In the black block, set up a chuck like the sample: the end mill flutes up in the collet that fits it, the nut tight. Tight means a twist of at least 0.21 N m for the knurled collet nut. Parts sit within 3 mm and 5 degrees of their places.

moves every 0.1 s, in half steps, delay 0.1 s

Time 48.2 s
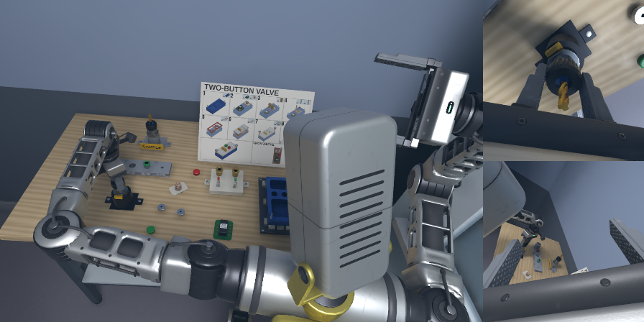C547 R559569349404502529518426565110e628634357 L419694391500600500556500417041e423646320

L501500502500612500500
L501500502502614499500
L503500500502614499500
L503500500500614500500
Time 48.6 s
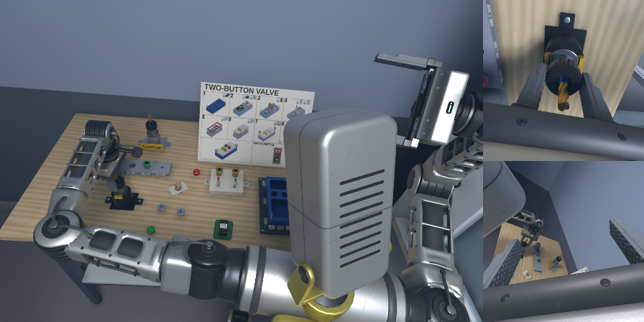C547 R559569349404502530518426565110e628634357 L419695391500600500477500403041e423646320

L501500502500614500500
L501500502500614500500
L501500502500606500500
L501500502500566500500
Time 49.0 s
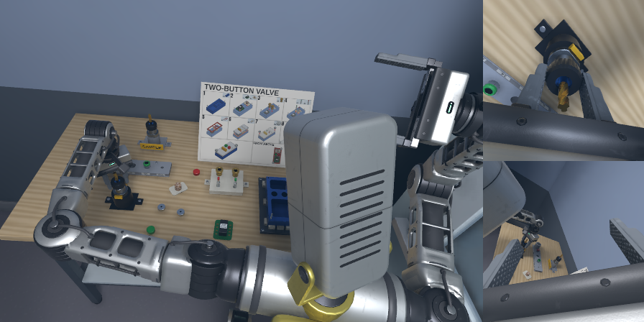C547 R559569349404502530518426565110e628634357 L419695392500600500412500452041e423646320

L500500500500524500500
hold
hold
L500500500500500500515
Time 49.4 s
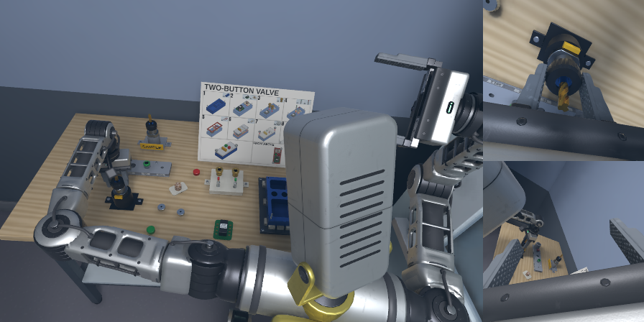C547 R559569349404502530518426565110e628634357 L419695392500600500402500480041e423646320

L500500500500500500509
hold
hold
L500500500500492500500
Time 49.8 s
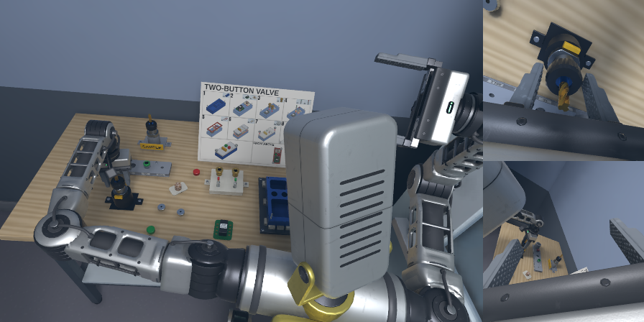C547 R559569349404502530518426565110e628634357 L419695392500600500402500480050e423646320

L500500500500454500500
L500500500500412500500
L500500500500392500500
L500500500500388500500
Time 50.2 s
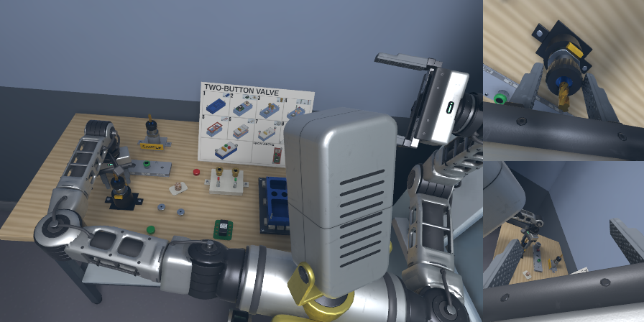C547 R559569349404502530518426565110e628634357 L419695392500600500414500449050e423646320

L500500500500386500500
L500500500500386500500
L500500500501388502500
L500500500501388502500
